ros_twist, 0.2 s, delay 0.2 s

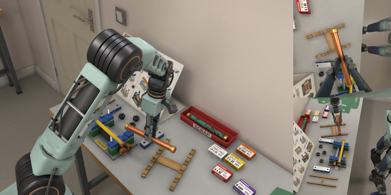R 470 16 156, -14 2 -99, -98 -13 13, 21. Base. Camera -139 -493 974, 59 51 -63, 66 -75 0

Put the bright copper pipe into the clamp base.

twist: {linear: {x: 0.007, y: 0.236, z: 0.005}, angular: {x: -0.01, y: 0.53, z: -0.28}}
gripper: {position: 0.000}
cmd_vel: {linear: {x: 0.000, y: 0.000}, angular: {z: 0.00}}
